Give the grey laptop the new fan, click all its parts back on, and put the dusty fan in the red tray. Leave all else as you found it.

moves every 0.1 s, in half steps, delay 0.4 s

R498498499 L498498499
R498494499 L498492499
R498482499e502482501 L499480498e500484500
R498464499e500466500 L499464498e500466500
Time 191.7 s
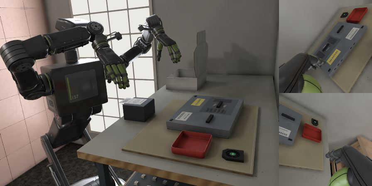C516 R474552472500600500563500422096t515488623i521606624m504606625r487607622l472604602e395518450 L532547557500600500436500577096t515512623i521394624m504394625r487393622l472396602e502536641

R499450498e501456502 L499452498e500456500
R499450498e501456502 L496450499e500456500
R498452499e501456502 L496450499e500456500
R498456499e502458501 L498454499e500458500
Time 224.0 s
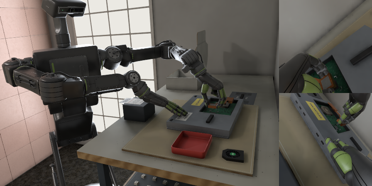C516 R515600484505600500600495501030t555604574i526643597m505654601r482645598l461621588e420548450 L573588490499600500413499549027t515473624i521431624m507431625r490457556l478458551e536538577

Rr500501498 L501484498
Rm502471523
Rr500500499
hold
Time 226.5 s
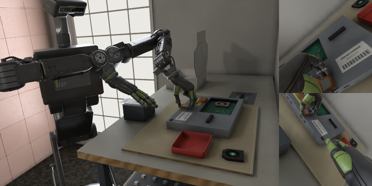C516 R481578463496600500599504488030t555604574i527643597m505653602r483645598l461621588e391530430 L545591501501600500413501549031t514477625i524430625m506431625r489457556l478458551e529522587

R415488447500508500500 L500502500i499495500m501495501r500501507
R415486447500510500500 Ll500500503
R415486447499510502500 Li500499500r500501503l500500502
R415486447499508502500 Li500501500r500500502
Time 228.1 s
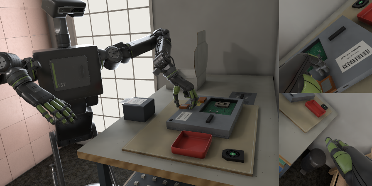C516 R419569425497600501594503465030t555604574i527643597m505653602r483645598l460621588e323532434 L545591501502600500413501548048t515484625i524421626m507421625r490459566l478461560e529522587

Rl499504495
R502500501
Lm500501501
Lm500501500
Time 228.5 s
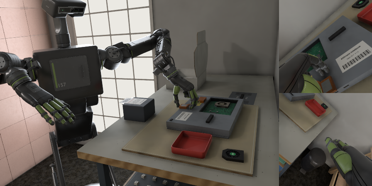C516 R419569425496600501594504465030t555604574i527643597m505653602r483645598l461619590e323532435 L545591501502600500413502549047t515484625i524423626m507421626r490459566l478461560e529522587

hold
hold
L498488501
L499470502t500505499i500494499m500495500
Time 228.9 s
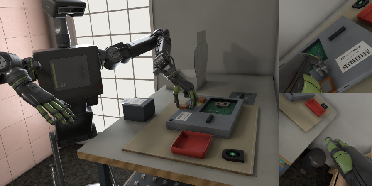C516 R419569425496600501594504465030t555604574i527643597m505653602r483645598l460620588e323532434 L545591501502600500413502549047t515484625i524423626m507422626r490459566l478461560e529522587

L510452503t500513500i500487500m500487500
R498498499 L521448506i500488500m500488500
L544462513
L570482518
L586494520
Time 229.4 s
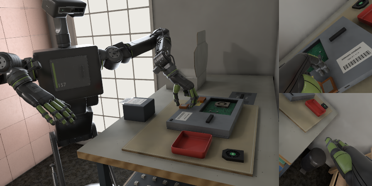C516 R419569425496600501594504465030t555604574i527643597m505653602r483645598l460621588e323532434 L545589501501600500413501549048t515485625i524422626m507421626r490459566l478461560e528521588

L592498522
L595498523
L593498522
L590498521
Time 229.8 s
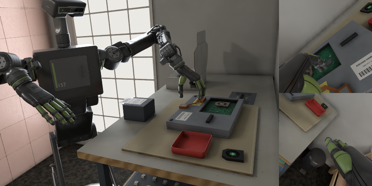C516 R419569425496600501594504465030t555604574i527643597m505653602r483645598l460621588e323532434 L555581504500600500413500549072t515497625i524410626m507410626r490459566l478461560e525516591

L582500519
L562512516
L540526511
L519528505
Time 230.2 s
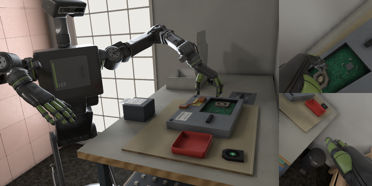C516 R419569425496600501594504465030t555604574i527643597m505653602r483645598l460621588e323532434 L575581509500600500413500549072t515497625i524410626m507410626r490459566l478461560e526517590

L504522501
L498510499
hold
L498498501
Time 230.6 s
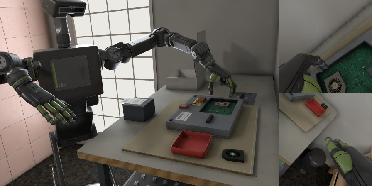C516 R419569425496600501594504465030t555604574i527643597m505653602r483645598l460621588e323532434 L589584512499600500413500549072t515497625i524410626m507410626r490459566l478461560e528521588

hold
Rl500499500
L498506501500502500500
L498514501
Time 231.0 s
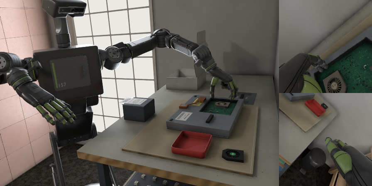C516 R419569425496600501594504465030t555604574i527643597m505653602r483645598l460621588e323532434 L590588512500600500413500549072t515497625i524410626m507410626r490459566l478461560e529522587

Rl499504495 L498518501
L498518501
L498518501
L498518501
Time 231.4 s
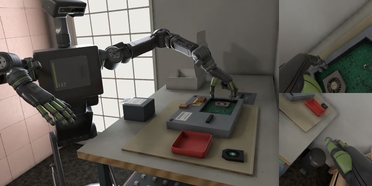C516 R419569425496600501594504465030t555604574i527643597m505653602r483645598l461620589e323532434 L590588512500600500413500549072t515497625i524410626m507410626r490459566l478461560e529522587

L498516501
L496514499t500497500i500504500m500505500
L498510499
L496508501m500505500
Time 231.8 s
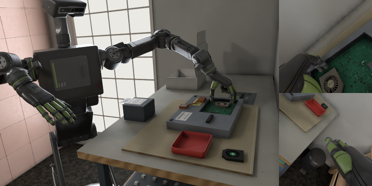C516 R419569425496600501594504465030t555604574i527643597m505653602r483645598l460620589e323532434 L590593513500600500413500550072t515497625i524410626m507410626r490459566l478461560e530523587

Lt500497500i500504500m500505500
Li500504500m500505500
Lt501497500i500504500m500505500
Rl500502497 Li500499500m500505500
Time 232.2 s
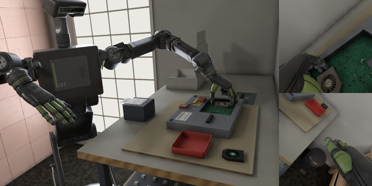C516 R419569425496600501594504465030t555604574i527643597m505653602r483645598l460621588e323532434 L591595513501600500413501549068t515496625i524413626m506411625r490459566l478461560e530524586

Lt501496500m500505500
Lm500500501
Lt500496500
Lt500496500
Lt500495500i500499500
L498504501
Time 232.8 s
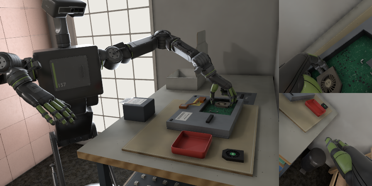C516 R419569425496600501594504465030t555604574i527643597m505653602r483645598l461620588e323532434 L590595513501600500413501550063t515493625i524414626m506415625r490459566l478461560e530524586

L498500501t500495500
Lt500496500
Lt500496500i499502500m500503500l501500499
Lt501488499i499506500m500507499r500500498l501499498
L498498501t501480498i499510500m500511498r500500497l501500497
L498484501t501479497m499512498l501500497
L498468501t501478497i499511499m499514498r500500497l501500497
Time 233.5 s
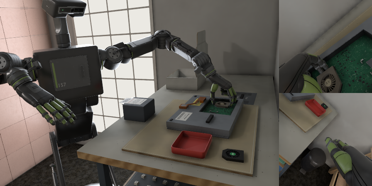C516 R419569425496600501594504465030t555604574i527643597m505653602r483645598l461620588e323532434 L590595513501600500413501549060t515489625i524413626m506415626r490459566l478461560e530524586

L496450499r500500497
L494440492500498500500l500500498
L482444476500494500500i500510499r500500497l500500498
L471458456500488500500
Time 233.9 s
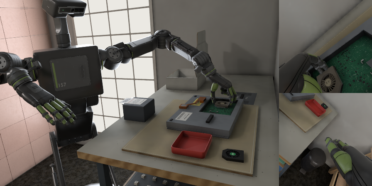C516 R419569425496600501594504465030t555604574i527643597m505653602r483645598l461621588e323532434 L590594513500600500413500550057t515487625i523415626m506416625r490459563l479461557e530523586

L459478439500484500500t501478496r500499497l500499498
L454492427500480500500
L453496424501478498500
L451496424501478498500m500512498r500499498l500499499
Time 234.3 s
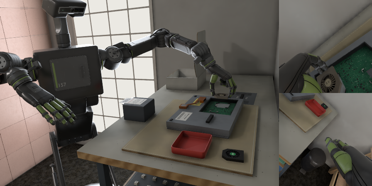C516 R419569425496600501594504465030t555604574i527643597m505653602r483645598l461621588e323532434 L588583509500600500412500547056t515488625i523416625m506417625r490460560l479461554e529522587

L451496424500478500500e524606409
L451496424500480500500
L451494424501480498500
L448496425500478500500
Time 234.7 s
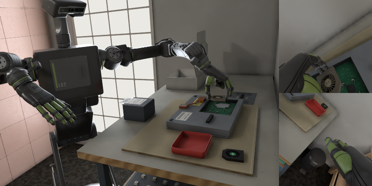C516 R419569425496600501594504465030t555604574i527643597m505653602r483645598l461621588e323532434 L579582494500600500406500533056t515488624i523416625m506417625r490459558l478460552e535536578

L449496423500478500500
L451496424500480500500
L450496426500480500500
L450498426500478500500e481496405
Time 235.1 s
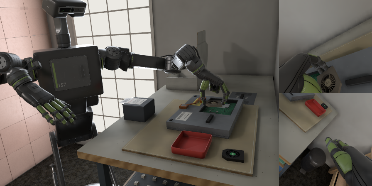C516 R419569425496600501594504465030t555604574i527643597m505653602r483645598l461621588e323532434 L570582479500600500402500519056t515488624i524416625m506417625r490458556l478459552e539556557

L449500423500478500500e487462413
L448498425500480500500e487442420
L450498428500480500500e481442422
L452498426500480500500e470448417
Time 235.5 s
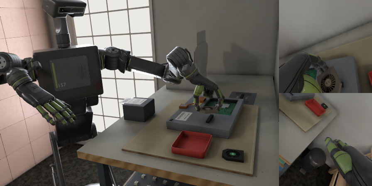C516 R419569425496600501594504465030t555604574i527643597m505653602r483645598l461621588e323531434 L559581462500600500400500503056t515488624i524416625m506417625r490458556l478459552e536562534

Rl500499500 L454502429500480500500e460464420
L457506438498482499500e455478423
L471520456498488499500
Rl499504495 L482534476499492502500
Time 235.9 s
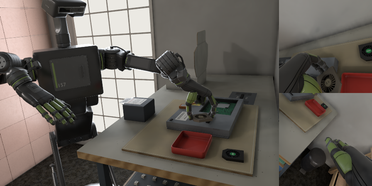C516 R419569425496600501594504465030t555604574i527643597m505653602r483645598l461621588e323531434 L548582443500600501401500485056t515488624i524416625m506417625r490458556l478459552e532552515

L494534492
L498524499
L499512502
hold
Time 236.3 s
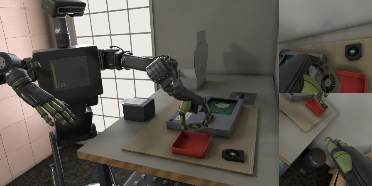C516 R419569425496600501594504465030t555604574i527643597m505653602r483645598l461618591e323531434 L540585431501600500403501474056t515488624i524416625m506417625r490458556l478459552e524547500

hold
hold
hold
hold
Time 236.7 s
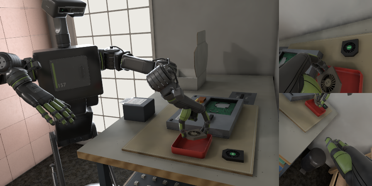C516 R419569425496600501594504465030t555604574i527643597m505653602r483645598l461620588e323531434 L539590430500600501404500473056t515488624i524416625m506417625r490458556l478459552e523550499

L498494506
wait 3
L495510505
L490520507498500499500
L492524508
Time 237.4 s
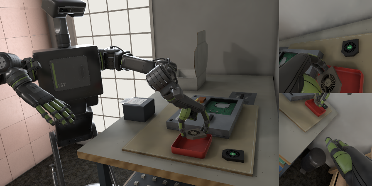C516 R419569425496600501594504465030t555604574i527643597m505653602r483645598l461621588e323531434 L539589431500600500404500473056t515488624i524416625m506417625r490458556l478459552e523550499

L495520505
L497518503
L497516503t500483498i500507500m500509498r500499499l500499499
L499516502t500494500i500502500m500503500r500499500l500499500
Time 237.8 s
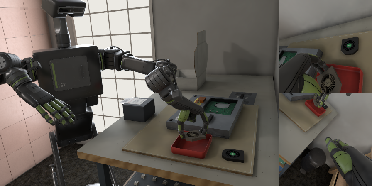C516 R419569425496600501594504465030t555604574i527643597m505653602r483645598l461621588e323531434 L538592431500600500404500473056t515488624i524416625m506417625r490458556l478459552e523552500

L499514502t500501500i500499500m500499500r500501500l500500501
L499508502t500503500i500497500m500497500r500501500l500501501
Lt500505500i500495500m500495500
Lt500506500i500495500m500495500r500500503l500500502
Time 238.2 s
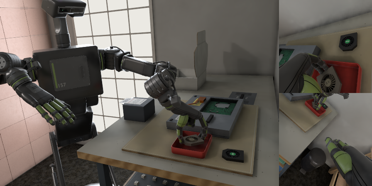C516 R419569425496600501594504465030t555604574i527643597m505653602r483645598l461621588e323531434 L538596432500600500404500473056t515488624i524416625m506416625r490458556l478459551e523554501

Lt500504500i500498500m500498500r500501504l501502505
L499494502r500501508l501501504
L499480502i500501500
Rl500499500 L499462502l500500502
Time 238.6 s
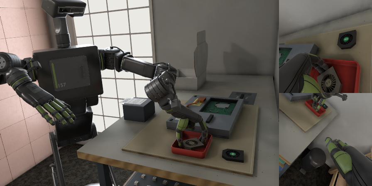C516 R419569425496600501594504465030t555604574i527643597m505653602r483645598l461621588e323531434 L538599432500600500404500473063t515491624i524413625m507413626r490458556l478459552e523556501

L499446502r500500502
L502438501501502498500t500501500i500499500m500499500l500500502
Rl499504495 L512440493501508498500r500500501e503462497
L525450486500516500500l501500501
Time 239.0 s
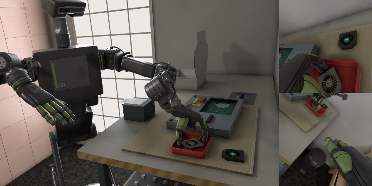C516 R419569425496600501594504465030t555604574i527643597m505653602r483645598l461621588e323531434 L538597432500600500404500473069t515495624i524411625m507411626r490460564l478460556e523555501

L540468478500526500500i500499500l501500501
L548486470500532500500
L553494465501534498500
L556496464501536498500
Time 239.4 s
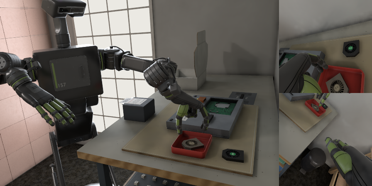C516 R419569425496600501594504465030t555604574i527643597m505653602r483645598l461618591e323531434 L539585431501600500403501476070t514496624i524411625m507410626r490460565l478460558e523549500

L556496464500538500500
L553498465498538499500
L553504465499536498500
L549512468499532498500
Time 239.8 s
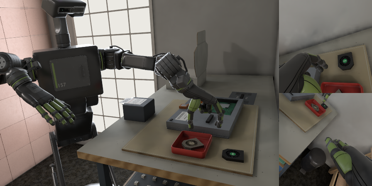C516 R419569425496600501594504465030t555604574i527643597m505653602r483645598l461620588e323531434 L549581425500600500400500497071t514496624i524410625m507410626r490460566l479460559e524545500

L536526477498524499500
L523540486498516499500
L510538494
L501526498
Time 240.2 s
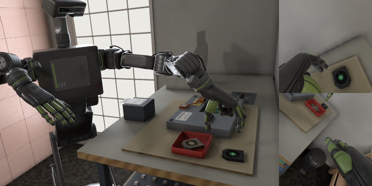C516 R419569425496600501594504465030t555604574i527643597m505653602r483645598l461621588e323531434 L561582417500600501403500524071t515496624i524410625m507410626r490460566l479460559e523543498

L498512501
hold
hold
hold
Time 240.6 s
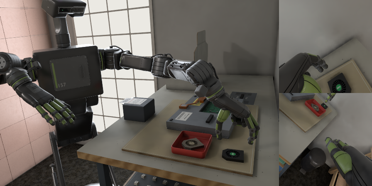C516 R419569425496600501594504465030t555604574i527643597m505653602r483645598l461621588e323531434 L567589413500600501407500537071t515496624i524410625m507410626r490460566l479460559e521545496

L495510503500502500500
L493522504
L493528504
L495526503
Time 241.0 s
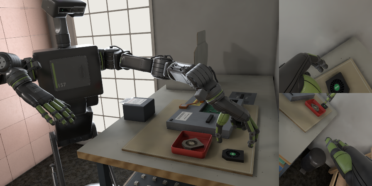C516 R419569425496600501594504465030t555604574i527643597m505653602r483645598l461621588e323531434 L567591413500600500407500536071t515496624i524410625m507410626r490460566l479460559e521546496

L496522501
L498518501
L497516503
L497514503t500495500i500505500m500505500
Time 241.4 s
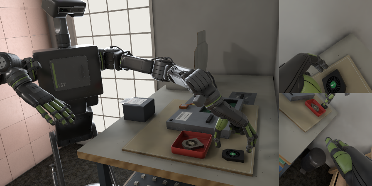C516 R419569425496600501594504465030t555604574i527643597m505653602r483645598l461621588e323531434 L566596413500600500407500537071t515496624i524410625m507410626r490460566l479460559e521549497

L499508502
L499504502m500505500
Lt500495500i500505500m500505500
Rl500499500 Li500505500m500505500
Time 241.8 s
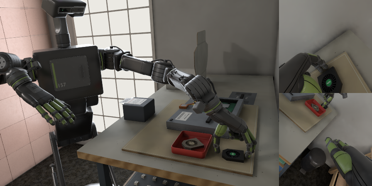C516 R419569425496600501594504465030t555604574i527643597m505653602r483645598l461621588e323531434 L565600413500600500407500537071t514496624i524410625m507410626r490460566l479460559e521551497

Li500505500m500505500
Lt501495500i500501500m500505500
Rl499504495 Lt501500500i500499500m500505500
Lm500505500
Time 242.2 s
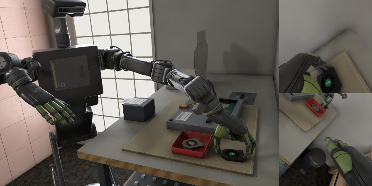C516 R419569425496600501594504465030t555604574i527643597m505653602r483645598l460621588e323531434 L565601413500600500407500537062t514493624i524416625m507414626r490460566l479460559e520552497

Lm500505500
Lm500505500
Lm500505500
L497502503m500506500
L497498503t501491500i499504500m499504499
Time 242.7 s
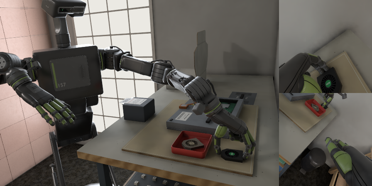C516 R419569425496600501594504465030t555604574i527643597m505653602r483645598l461620589e323531434 L565601413501600500407501537061t515493624i524417626m507417626r490460566l479460559e520552497

L497484503t501483499i499508499m499508498r500500497l500500498
L499466504t501476497i499511499m499511497e504478501
L499446502r500500497l501500497
L499436504t501476497i500511499m500512498r500500497
L499434510r500500497l501500498
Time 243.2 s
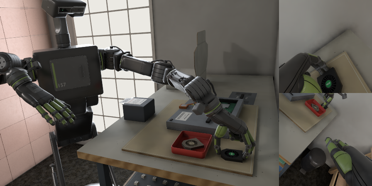C516 R419569425496600501594504465030t555604574i527643597m505653602r483645598l461620588e323531434 L565600413501600500407500537058t515492624i524418626m506419626r490460566l479460559e520552497

L504438522t500477497r500500497l500500498
L510454544
L516470567500502500500r500500497l500500498
L520488583500504500500
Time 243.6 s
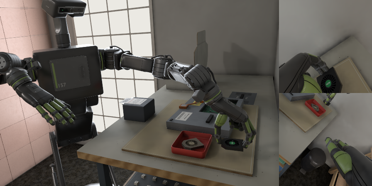C516 R419569425496600501594504465030t555604574i527643597m505653602r483645598l461621588e323531434 L565589413500600500407500537056t515490624i524419625m506419625r490460562l479460556e521546497

L521496587499504502500i499511499m500513497l500499498
L521500587501504502500r499499498e538500586
L521498587e531498588
L519498586500504500500
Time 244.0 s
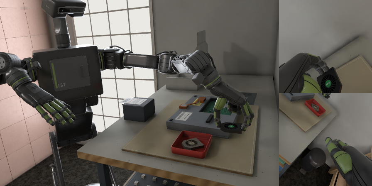C516 R419569425496600501594504465030t555604574i527643597m505653602r483645598l460621588e323531434 L568581424501600500408501538056t514490624i524419625m506419626r491460559l479460554e528544506

L519498586t502477497r500498499l500499499
L519498586502504501500
L521498587502504501500
L521498587
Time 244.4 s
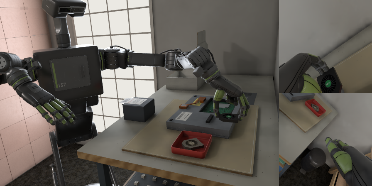C516 R419569425496600501594504465030t555604574i527643597m505653602r483645598l460621588e323531434 L573581442500600500409500540056t514490624i524419625m507419625r490459557l479459552e537545525

L519498586499504502500
L519498586
L521496587500504500500
L519496586
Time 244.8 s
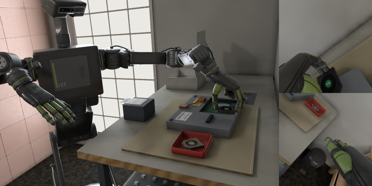C516 R419569425496600501594504465030t555604574i527643597m505653602r483645598l460621588e323531434 L578581461501600500410500543056t515490624i524419625m507419625r490458556l478458551e541545544

Rl500499500 L519498586502502501500
L519498586502504501500
Rl500502497 L520498585500504500500
L520498585500504500500
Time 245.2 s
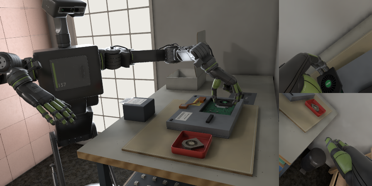C516 R419569425496600501594504465030t555604574i527643597m505653602r483645598l460621588e323531434 L582581480500600500411500545056t515490624i524419625m507419625r490458556l478458551e540542563

L519498580
Rl499503496 L514506568500502500500
L511516551e482492532
L505528533e488500521
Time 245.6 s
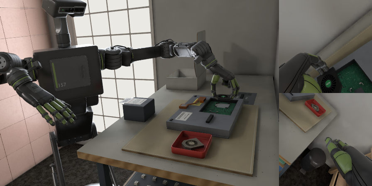C516 R419569425496600501594504465030t555604574i527643597m505653602r483645598l461619590e323531434 L587581498500600500412500548056t515490624i524419625m507419625r490458556l478458551e535538578

L503534518
L500532508
L498522501
L496510499
